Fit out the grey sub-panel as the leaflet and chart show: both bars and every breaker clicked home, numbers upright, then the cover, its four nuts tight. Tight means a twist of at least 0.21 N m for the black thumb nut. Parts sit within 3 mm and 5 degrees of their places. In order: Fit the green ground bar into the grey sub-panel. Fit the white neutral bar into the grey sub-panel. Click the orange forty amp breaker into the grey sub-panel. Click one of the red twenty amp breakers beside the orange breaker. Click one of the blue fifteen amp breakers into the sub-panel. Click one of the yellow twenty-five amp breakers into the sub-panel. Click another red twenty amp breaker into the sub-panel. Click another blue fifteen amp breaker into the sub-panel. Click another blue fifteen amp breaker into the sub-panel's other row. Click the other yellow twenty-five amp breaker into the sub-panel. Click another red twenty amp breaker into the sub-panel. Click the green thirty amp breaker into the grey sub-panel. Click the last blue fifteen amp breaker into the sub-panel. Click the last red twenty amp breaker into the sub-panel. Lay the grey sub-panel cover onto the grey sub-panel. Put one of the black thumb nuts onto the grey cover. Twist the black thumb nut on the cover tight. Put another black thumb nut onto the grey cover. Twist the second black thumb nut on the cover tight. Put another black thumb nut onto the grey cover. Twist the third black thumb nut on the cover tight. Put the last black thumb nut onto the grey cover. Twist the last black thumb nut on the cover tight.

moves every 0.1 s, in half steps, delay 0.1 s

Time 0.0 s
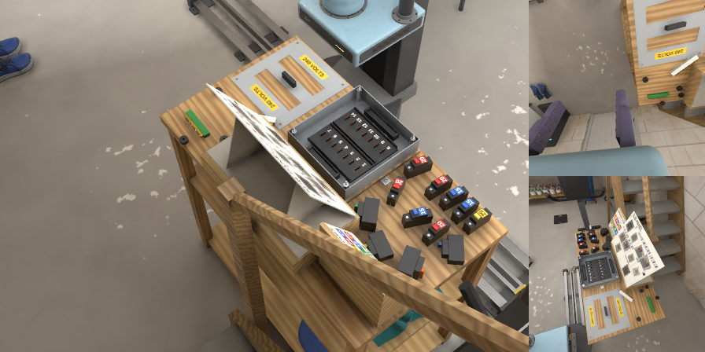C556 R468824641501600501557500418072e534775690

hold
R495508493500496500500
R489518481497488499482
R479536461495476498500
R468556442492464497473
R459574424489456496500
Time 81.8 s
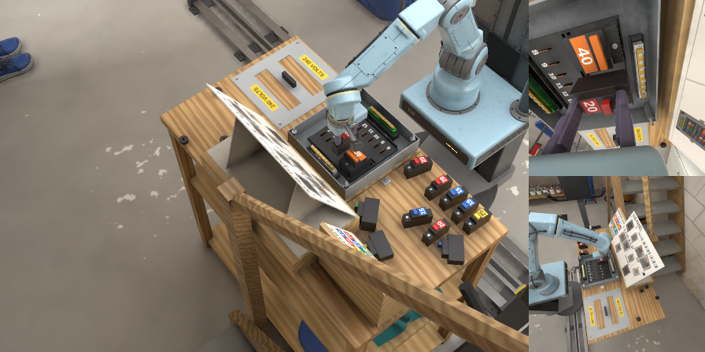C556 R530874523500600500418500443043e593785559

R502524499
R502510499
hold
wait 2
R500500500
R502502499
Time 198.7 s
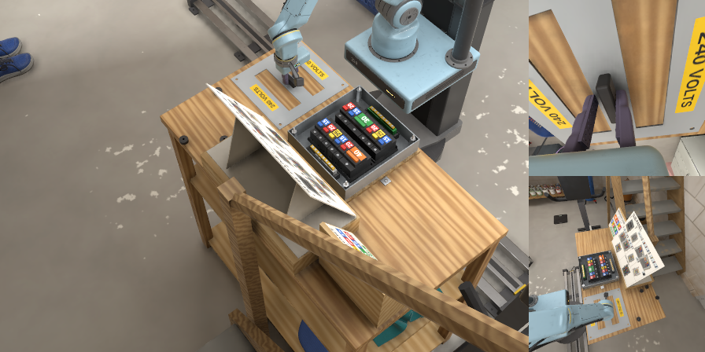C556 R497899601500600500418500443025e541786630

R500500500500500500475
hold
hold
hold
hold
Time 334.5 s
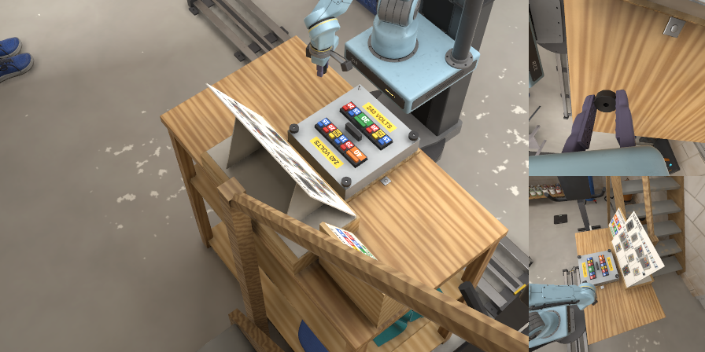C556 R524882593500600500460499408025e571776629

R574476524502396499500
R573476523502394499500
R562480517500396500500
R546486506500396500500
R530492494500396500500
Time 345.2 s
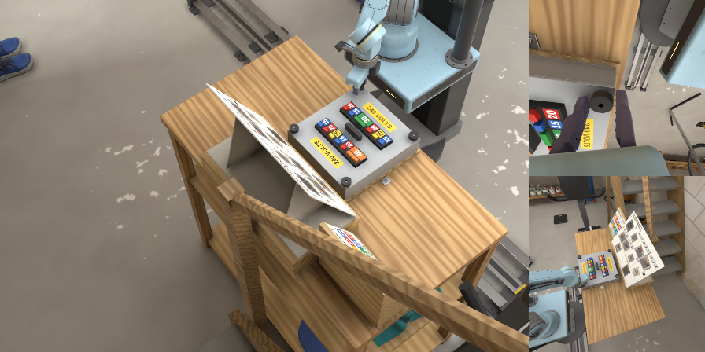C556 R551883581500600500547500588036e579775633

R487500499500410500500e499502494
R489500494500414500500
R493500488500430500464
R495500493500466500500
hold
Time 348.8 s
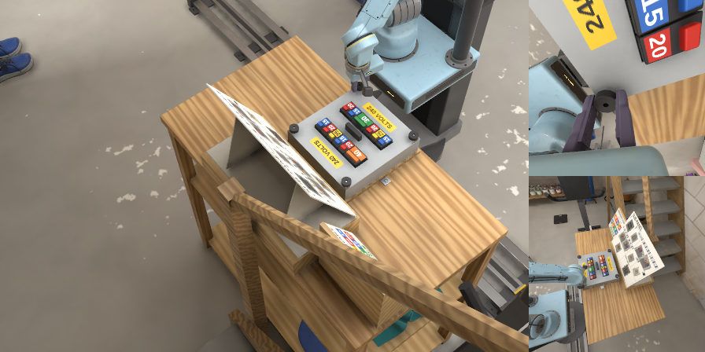C556 R546883576500600500405500469025e591778619

R502502510499602498500
R503502507499586498500
R503502503499554498500
R502502499499518498500
hold
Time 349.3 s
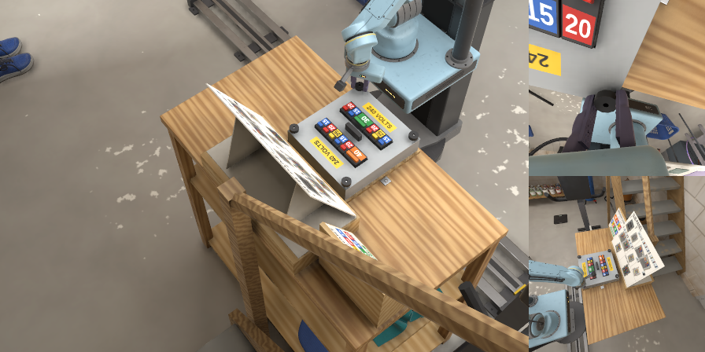C556 R546883579500600501409499541025e599781615

hold
R501502497499500498511
hold
hold
R502502499
R499502498498482501500
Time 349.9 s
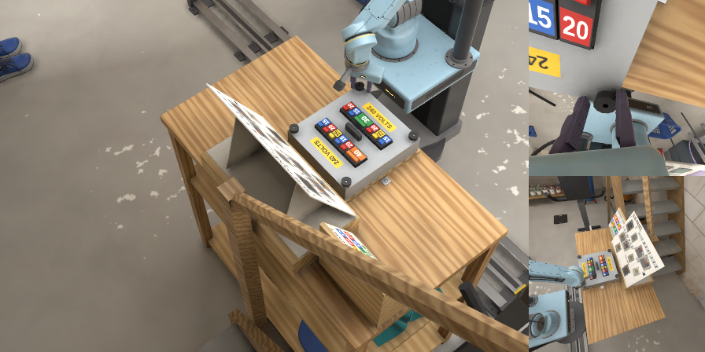C556 R546883579500600500409500542036e599781614

R494502496498448501500
R492500491500418500500
R494498485500398500500
R502500484501388502500
R506500484501386502500
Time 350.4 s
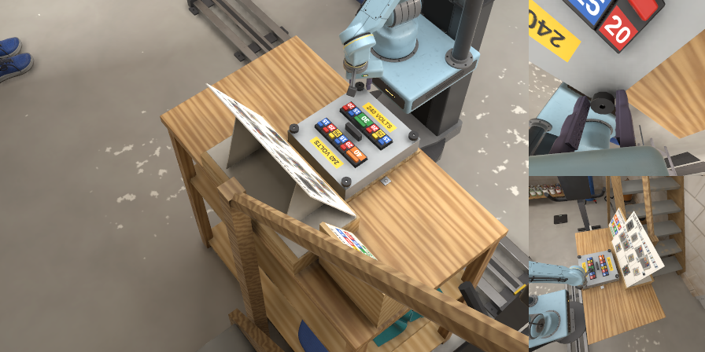C556 R545883576500600500401500488036e592779617

R509500485500386500500
R512498488500386500500
R516500491500384500500
R517500495500382500500
R517500499501386502500
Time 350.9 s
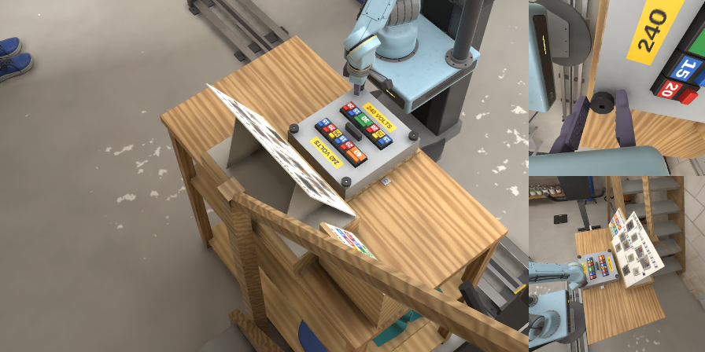C556 R548883573500600500466500406036e585777621

R516500502501388502500
R515500504500390500500
R515500509500390500500
R514500511500392500500
R508500514501394502500
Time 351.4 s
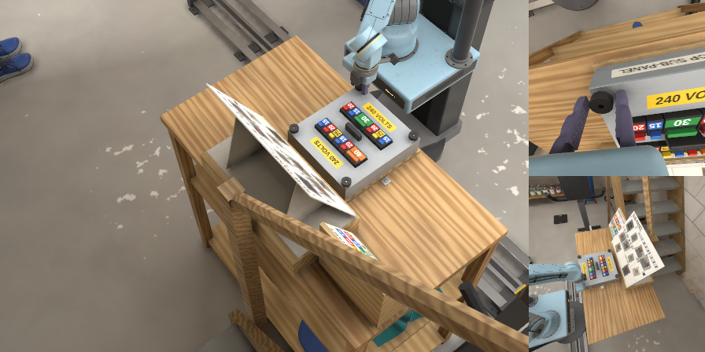C556 R552883574500600500567500425036e582776626

R505500515501396502500
R505500515500398500500
R500500515500398500500
R496500515500400500500
R496500515500404500500
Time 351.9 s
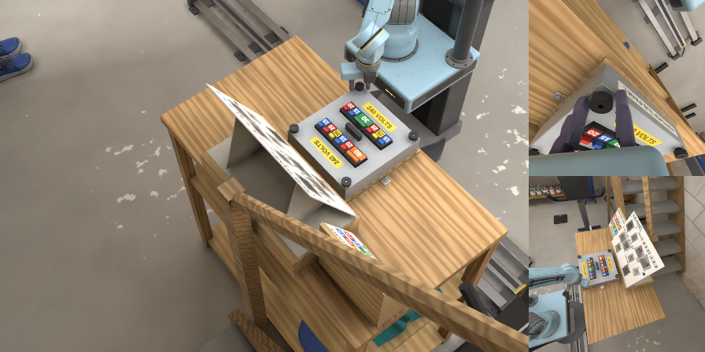C556 R553883578500600500599500516036e580775630

R492500512498406501500
R490500511498406501500
R489500509501406502500
R489500505501408502500
R486500504500408500500e501500497
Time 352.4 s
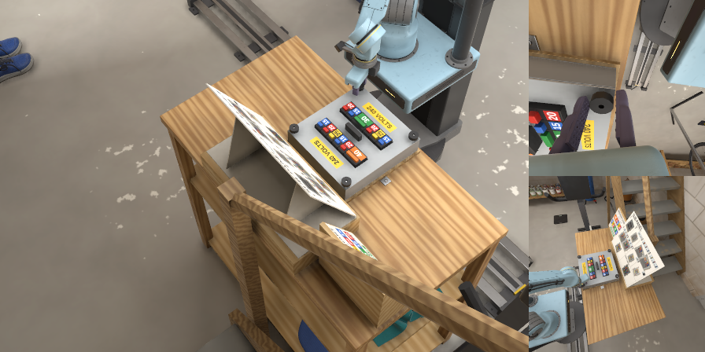C556 R551883581500600500548500588036e579775633

R486500502500408500500
R491500493500412500500
R492500491500430500464
R495500493500462500500
hold
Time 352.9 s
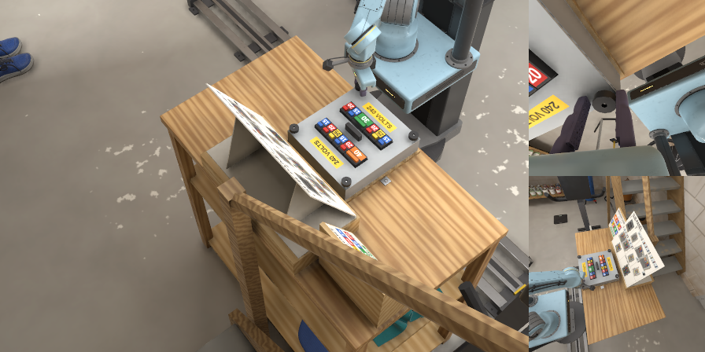C556 R548883581500600500470500595032e578775632

hold
hold
hold
hold
hold
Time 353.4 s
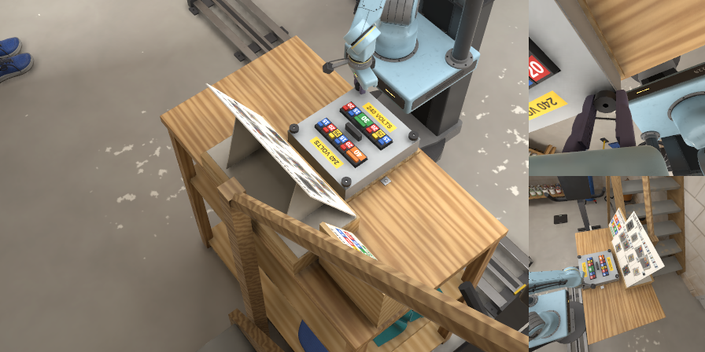C556 R548883580500600500466500594025e577775631

R504500500500534500500
R507500501500572500500
R509500500500588500500
R510500498500592500500
R509500496499596498500
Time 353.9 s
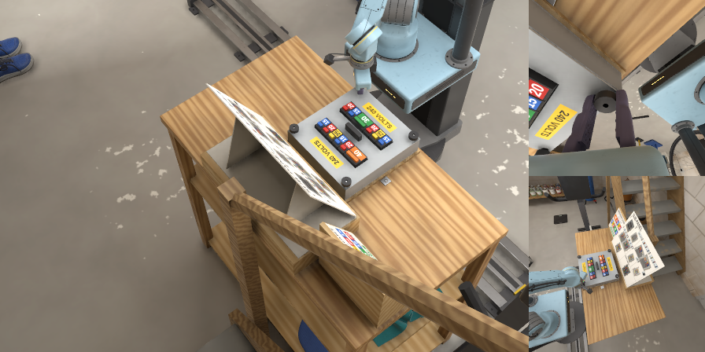C556 R549883580500600500508500600025e578775632

R508500494499598498500
R508500494500596500500
R508500492500596500500
R505500491499596498500
R504500489499598498500
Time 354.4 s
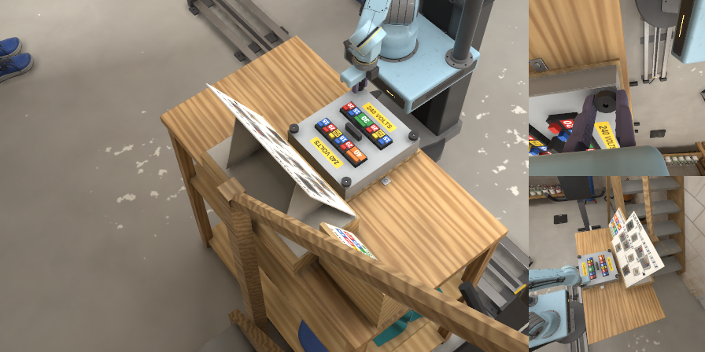C556 R552883579500600500584500554025e580775631

R502500490499600498500
R500500489499602498500e511504486
R498500490499604498500e512504484
R496500491499604498500e509504485
R494500492499604498500e507502486
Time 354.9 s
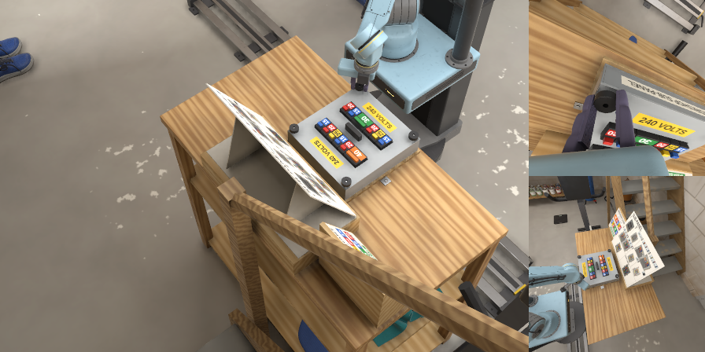C556 R552883576499600500592501461025e582776627

R492500492498606496500e507504486
R491500495497608497500e510504487
R490500498497608499500
R491500500499610498500
R490500502499610498500
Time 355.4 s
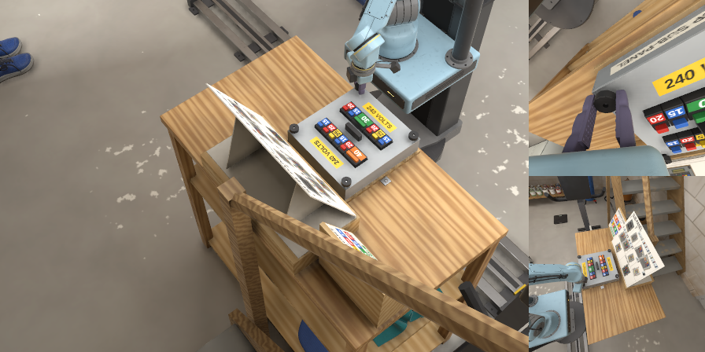C556 R549883574500600501516501401025e585777623

R491500504497612499500
R492502506497614499500
R492502508499616498500e522504486
R495502509499616498500e528506484
R499502512499616498500
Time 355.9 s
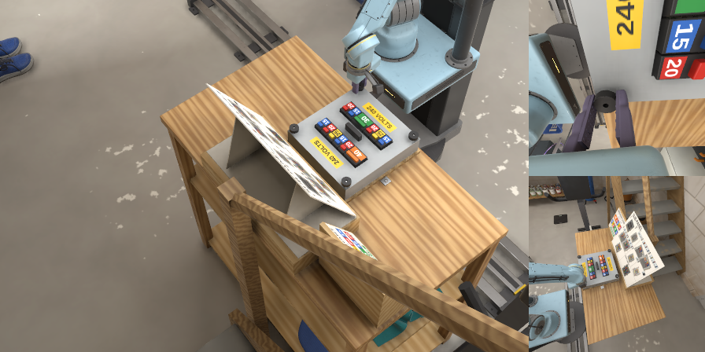C556 R546883575500600500420500439025e589778620

R500502511499614498500
R502502510499604498500
R503502507499586498500
R502502505499554498500
hold
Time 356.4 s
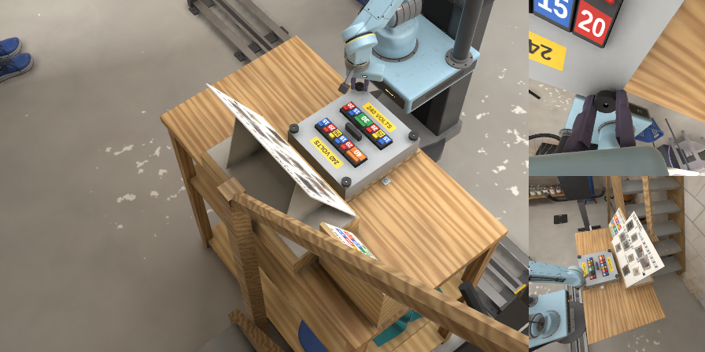C556 R546883578499600500406499534025e597780616

hold
R502502499499500498511
hold
hold
hold
